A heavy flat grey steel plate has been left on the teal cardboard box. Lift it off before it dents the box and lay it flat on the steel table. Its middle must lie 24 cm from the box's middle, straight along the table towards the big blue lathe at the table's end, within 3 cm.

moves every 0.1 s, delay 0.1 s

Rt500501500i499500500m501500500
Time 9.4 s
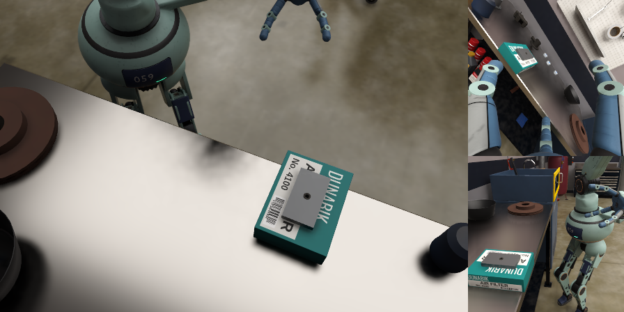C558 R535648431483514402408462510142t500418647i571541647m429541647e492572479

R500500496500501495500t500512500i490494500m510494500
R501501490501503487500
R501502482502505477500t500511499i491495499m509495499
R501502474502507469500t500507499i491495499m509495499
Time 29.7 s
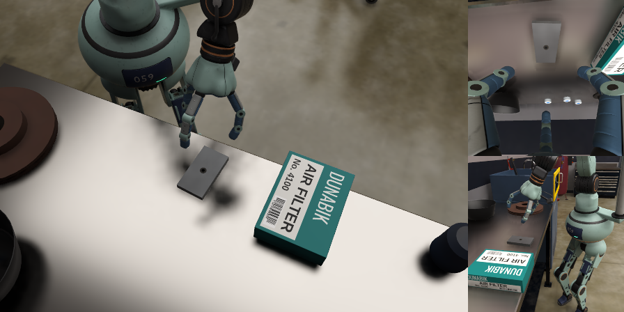C558 R484662371478588459554476420111t500436646i555532647m445532647e452558452

done
